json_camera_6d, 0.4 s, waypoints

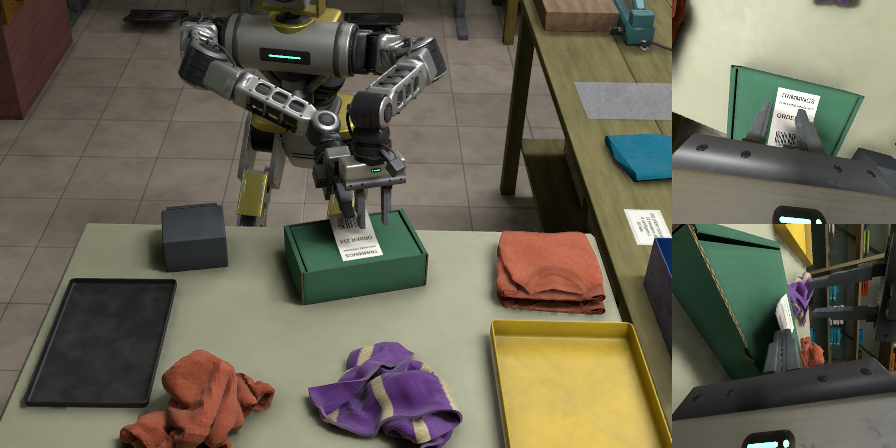R 23 -20 1792, 23 82 -52, 9 -55 -83, 0. L 68 -8 1713, 4 90 44, -97 14 -20, 34. Base. Camera 1916, 0 -82 -57
{"right": {"position": [0.023, -0.020, 1.792], "rotation": [0.968, -0.144, 0.204, 0.093, -0.551, -0.830], "gripper": 0.000}, "left": {"position": [0.068, -0.008, 1.713], "rotation": [0.242, 0.418, -0.875, -0.970, 0.140, -0.201], "gripper": 0.034}, "base": [0.000, 0.000, 0.000]}

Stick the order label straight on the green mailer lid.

{"right": {"position": [0.024, -0.014, 1.799], "rotation": [0.968, -0.144, 0.205, 0.094, -0.550, -0.830], "gripper": 0.000}, "left": {"position": [0.045, 0.039, 1.733], "rotation": [0.242, 0.414, -0.878, -0.969, 0.139, -0.202], "gripper": 0.034}, "base": [0.000, 0.000, 0.001]}
